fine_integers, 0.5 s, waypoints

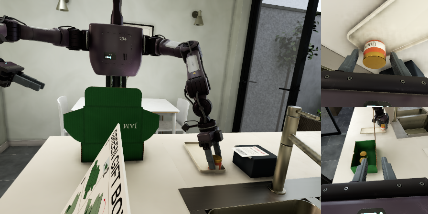R 578 -244 279, 0 91 -42, 100 0 0, 30. L 669 371 34, 26 25 -93, -71 71 0, 70. Base. Camera 1302 9 388, -95 21 -22, 20 98 7
57757,-24416,27938,-15250,-15227,-9690,3029,66906,37150,3377,-10709,25815,1922,6970,0,0,0

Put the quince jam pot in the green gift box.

57758,-24406,27931,-15247,-15231,-9694,3029,66923,37150,3423,-10707,25828,1940,2731,11,-16,-3
